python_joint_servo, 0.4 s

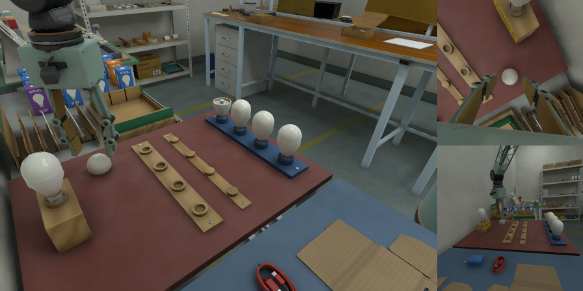R joints 44 56 67 0 58 -94, 734 -690 74, 0 -1 -100, 76 -64 1, 75. Torso joints 115. Base. Camera 813 -87 436, -51 -65 -57, -79 61 0
arm.servo_j([0.774, 0.969, 1.161, -0.004, 1.004, -1.643])
arm.gripper.move(0.075)
torso.move(0.115)
base.move(0.000, 0.000, 0.000)

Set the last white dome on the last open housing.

arm.servo_j([0.775, 0.992, 1.179, -0.003, 0.962, -1.644])
